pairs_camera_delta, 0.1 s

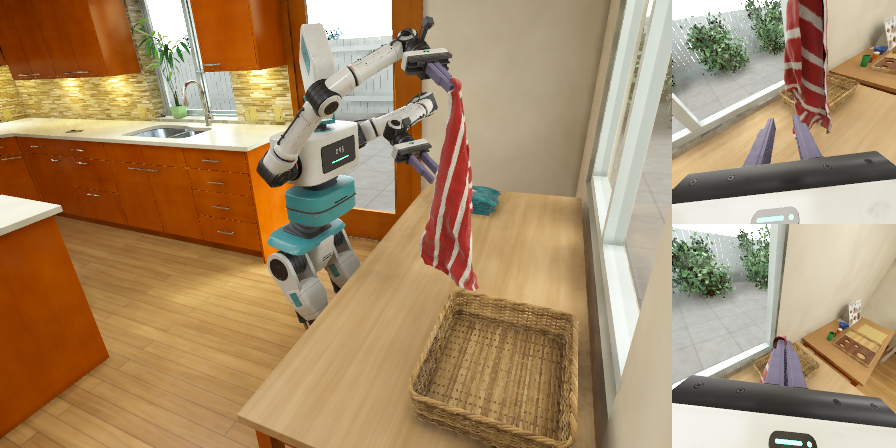R 296 -350 1058, 32 71 -62, -94 20 -26, 2. L 321 -150 1328, 46 70 -54, -88 26 -40, 33. Base. Camera 1558, -8 -90 -42

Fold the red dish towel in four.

R: position x=+0 y=-1 z=+0 rotation rx=+0.0 ry=+0.0 rz=-0.1 grip=-2 | L: position x=+0 y=+0 z=+0 rotation rx=+0.0 ry=+0.1 rz=+0.0 | base forward=+0 left=+0 turn_left=+0.0
